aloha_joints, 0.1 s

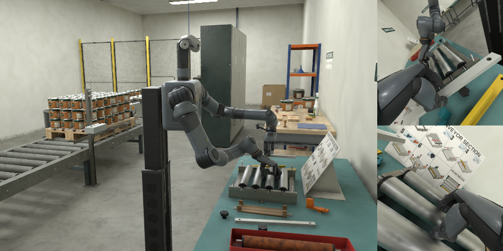R joints 24 15 -64 90 -13 -76 81, 513 32 65, 8 1 -100, 99 -13 8, 47, tips 17 16 123, 26 78 125, 6 80 125, -13 40 66. L joints 24 55 -26 88 99 -82 -80, 514 281 128, 0 -6 -100, 13 99 -6, 17, tips 17 -28 124, 25 -61 125, 6 -62 124, -14 -43 56. Torso joints 810. Base. Camera 354 -1618 666, -17 97 -19, 99 17 -1
[0.426, 0.954, -0.451, 1.538, 1.723, -1.432, -1.403, 0.18, 0.017, -0.028, 0.124, 0.025, -0.061, 0.125, 0.006, -0.062, 0.124, -0.014, -0.043, 0.056, 0.411, 0.262, -1.113, 1.577, -0.232, -1.333, 1.416, 0.49, 0.017, 0.016, 0.123, 0.026, 0.078, 0.125, 0.006, 0.080, 0.125, -0.013, 0.040, 0.066, 0.810, 0.000, 0.000, 0.000]

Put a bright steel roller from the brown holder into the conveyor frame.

[0.424, 0.946, -0.460, 1.603, 1.706, -1.415, -1.336, 0.02, 0.019, -0.045, 0.119, 0.024, -0.052, 0.121, 0.006, -0.054, 0.121, -0.013, -0.042, 0.056, 0.414, 0.263, -1.101, 1.588, -0.217, -1.343, 1.400, 0.58, 0.017, 0.013, 0.124, 0.027, 0.078, 0.125, 0.006, 0.092, 0.125, -0.013, 0.041, 0.066, 0.810, 0.000, 0.000, 0.000]
